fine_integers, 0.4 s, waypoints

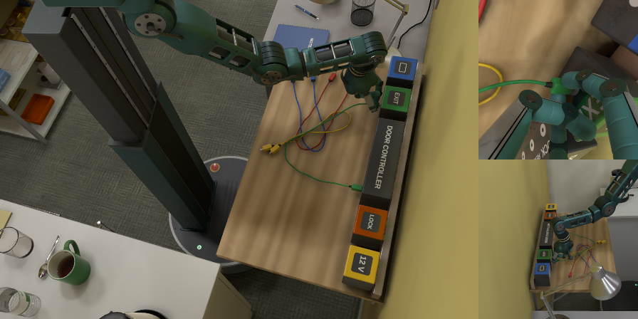R 565 135 49, 38 -9 -92, 90 -20 39, 23, tips 0 29 103, 12 7 151, -14 8 151. Base. Camera 467 -626 1207, -21 41 -89, 98 15 -16
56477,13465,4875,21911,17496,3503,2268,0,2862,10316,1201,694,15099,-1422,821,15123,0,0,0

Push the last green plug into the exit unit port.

56903,13329,4675,20649,16343,5158,730,0,2843,10362,232,169,14637,-325,181,14581,22,0,-6
